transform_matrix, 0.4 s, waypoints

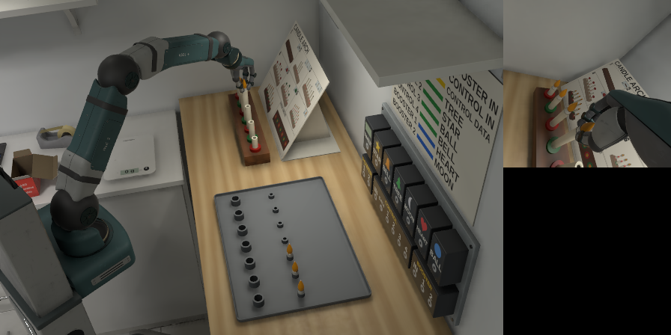R 733 123 175, 1 0 -100, 99 16 1, 6, tips 15 35 124, 24 56 126, 6 55 124. Base. Camera -260 -1078 1131, 49 59 -64, 73 -68 -7
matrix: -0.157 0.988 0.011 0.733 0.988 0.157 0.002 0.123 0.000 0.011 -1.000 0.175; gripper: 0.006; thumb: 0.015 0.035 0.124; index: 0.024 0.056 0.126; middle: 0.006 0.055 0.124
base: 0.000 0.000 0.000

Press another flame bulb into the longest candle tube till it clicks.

matrix: -0.157 0.988 -0.002 0.733 0.988 0.157 0.000 0.122 0.000 -0.002 -1.000 0.177; gripper: 0.000; thumb: 0.018 0.056 0.116; index: 0.022 0.045 0.121; middle: 0.006 0.046 0.120
